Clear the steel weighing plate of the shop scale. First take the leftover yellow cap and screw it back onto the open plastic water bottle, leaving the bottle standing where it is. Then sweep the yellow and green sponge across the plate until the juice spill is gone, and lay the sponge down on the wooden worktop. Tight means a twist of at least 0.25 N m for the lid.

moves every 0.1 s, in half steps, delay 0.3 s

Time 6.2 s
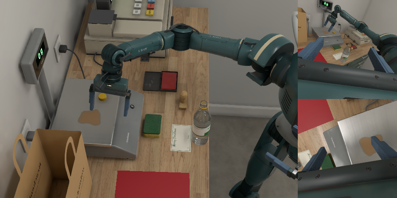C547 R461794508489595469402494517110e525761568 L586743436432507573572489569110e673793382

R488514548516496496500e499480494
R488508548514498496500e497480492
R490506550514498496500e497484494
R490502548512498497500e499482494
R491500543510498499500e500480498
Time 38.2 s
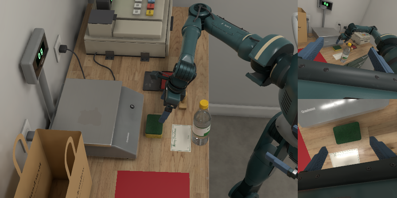C547 R509810525467594502509501600103e544759596 L586743436432507573572489569110e672793382

hold
R500500500
hold
hold
hold
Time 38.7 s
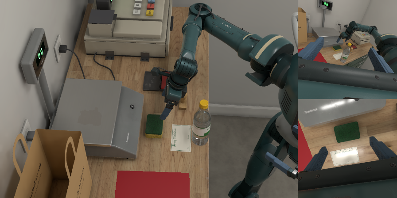C547 R509807525467594503509500600103e544759596 L586743436432507573572489569110e672793382

hold
hold
hold
hold
hold
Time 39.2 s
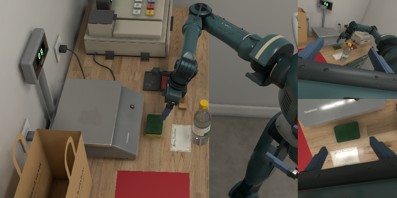C547 R509807525467594503509500600103e544759596 L586743436432507573572489569110e672793382

hold
hold
hold
hold
hold
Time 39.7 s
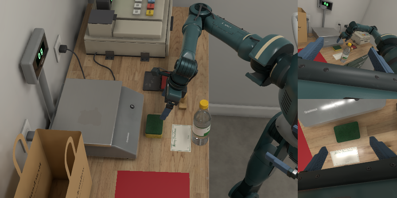C547 R509807525467594503509500600103e544759596 L586743436432507573572489569110e672793382

done
